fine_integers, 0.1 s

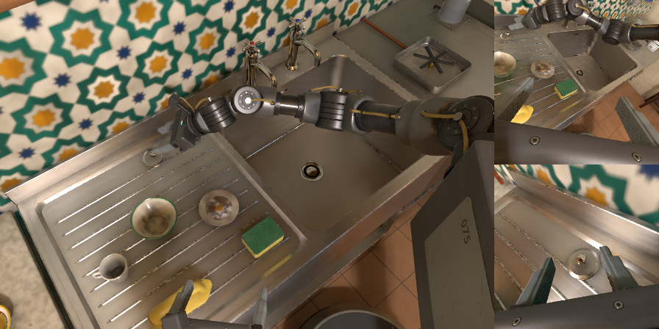R 732 -421 988, 80 5 -59, 6 -100 0, 60. L 462 33 1229, -7 -88 -46, -99 0 16, 110. Camera 403 199 1851, 8 -55 -83, -99 -14 0
73200,-42078,98809,-27791,-885,-14070,5997,46150,3258,122890,15919,-14485,7929,11000

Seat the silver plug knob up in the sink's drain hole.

73836,-42186,98285,-27868,-642,-14105,5997,46084,3203,122938,15909,-14489,7933,11000
